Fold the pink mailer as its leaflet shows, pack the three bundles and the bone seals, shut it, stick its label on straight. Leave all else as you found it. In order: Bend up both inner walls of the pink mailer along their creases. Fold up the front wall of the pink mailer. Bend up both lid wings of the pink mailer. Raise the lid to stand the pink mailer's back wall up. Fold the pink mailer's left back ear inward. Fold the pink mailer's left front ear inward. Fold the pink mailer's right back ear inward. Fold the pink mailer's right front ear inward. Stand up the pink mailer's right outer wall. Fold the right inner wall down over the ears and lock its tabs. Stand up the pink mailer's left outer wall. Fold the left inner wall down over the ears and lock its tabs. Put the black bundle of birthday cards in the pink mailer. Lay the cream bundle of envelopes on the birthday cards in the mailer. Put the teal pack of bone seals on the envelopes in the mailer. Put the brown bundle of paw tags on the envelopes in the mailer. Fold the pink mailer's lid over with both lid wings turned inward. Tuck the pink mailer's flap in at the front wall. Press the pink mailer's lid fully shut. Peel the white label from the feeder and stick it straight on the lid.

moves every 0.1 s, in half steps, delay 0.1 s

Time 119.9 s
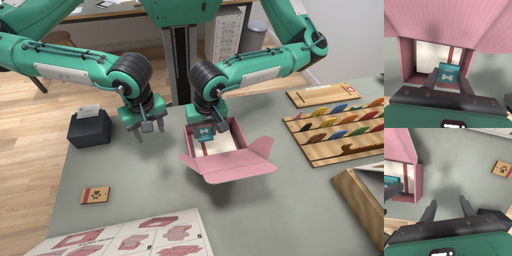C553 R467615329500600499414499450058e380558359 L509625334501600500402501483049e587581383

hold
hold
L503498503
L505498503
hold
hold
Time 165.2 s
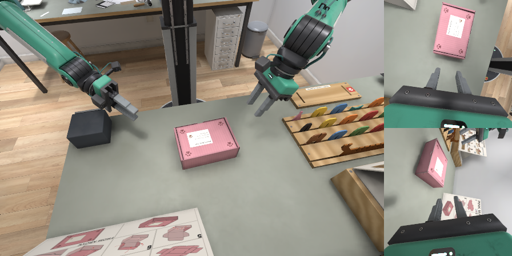C553 R457604340580535451529406481030e347537411 L545606344470595492474500596040e614557426

hold
hold
hold
hold
hold
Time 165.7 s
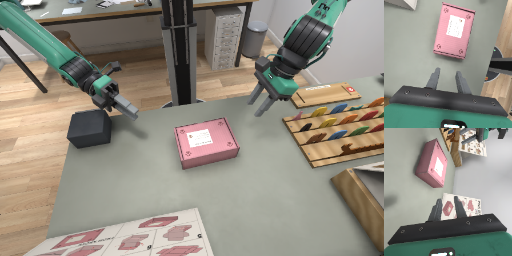C553 R457604340580535451529406481030e347538411 L545606344470595492474500596040e614557426

hold
hold
hold
hold
hold
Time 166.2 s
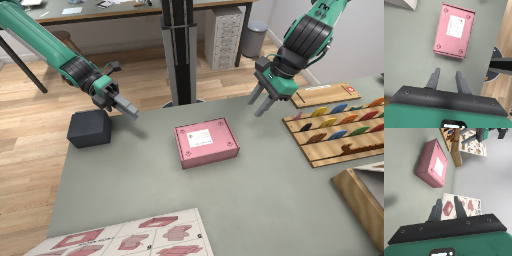C553 R457604340580535451529406481030e347538411 L545606344470595492474500596040e614557426

done
